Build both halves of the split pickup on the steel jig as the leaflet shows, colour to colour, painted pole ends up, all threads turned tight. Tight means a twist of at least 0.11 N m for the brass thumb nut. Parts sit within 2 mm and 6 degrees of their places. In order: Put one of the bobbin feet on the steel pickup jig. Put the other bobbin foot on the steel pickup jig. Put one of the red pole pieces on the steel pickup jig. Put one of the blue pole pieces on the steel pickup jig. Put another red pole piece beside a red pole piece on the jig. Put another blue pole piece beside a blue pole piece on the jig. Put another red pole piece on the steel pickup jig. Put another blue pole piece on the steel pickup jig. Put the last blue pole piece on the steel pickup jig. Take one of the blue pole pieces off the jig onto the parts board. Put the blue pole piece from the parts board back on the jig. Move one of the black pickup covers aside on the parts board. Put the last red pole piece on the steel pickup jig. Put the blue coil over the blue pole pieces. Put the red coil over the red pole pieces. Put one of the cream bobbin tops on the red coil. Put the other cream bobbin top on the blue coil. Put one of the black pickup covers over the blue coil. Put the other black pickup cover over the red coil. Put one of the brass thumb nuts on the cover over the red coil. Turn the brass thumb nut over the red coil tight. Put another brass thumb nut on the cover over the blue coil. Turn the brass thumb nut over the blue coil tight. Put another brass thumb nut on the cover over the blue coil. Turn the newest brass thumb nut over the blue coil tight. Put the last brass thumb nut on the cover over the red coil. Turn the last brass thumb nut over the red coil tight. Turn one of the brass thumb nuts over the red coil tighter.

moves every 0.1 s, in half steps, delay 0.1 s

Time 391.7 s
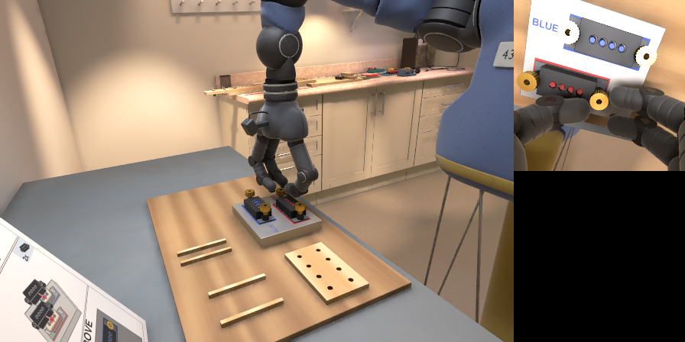C522 R510569393500600500432500574017t500480659i515519660m485519660e489439489

R498498500500408500500e505500512
R498498502500408500500
R498498500500408500500
R498500498500428500500t500505500i500495500m500495500
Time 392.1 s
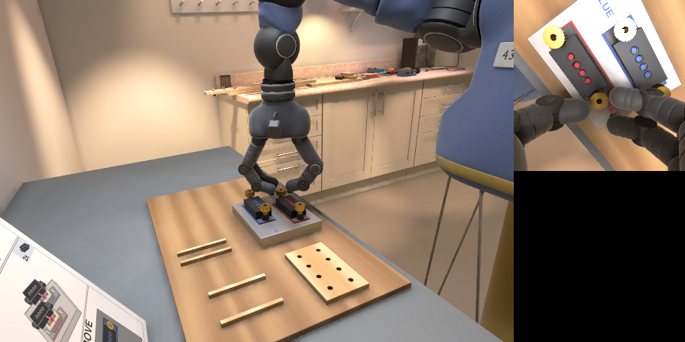C522 R509569394500600500401500512017t500480659i515519660m485519660e490438489

R500502498500466500500e500502502
Rt500505500i500495500m500495500
Rt500499500i500500499m500495500
Ri500500499m500495500
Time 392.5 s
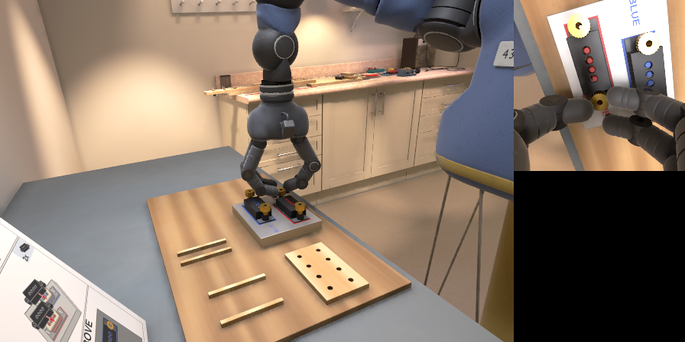C522 R508570394500600500401500487009t500483659i515516661m485513660e489438489

Rm500495500
Rm500499500
Rt500506497i500496498m500498498
R502498498500506502500t500511494i500492496m500494496
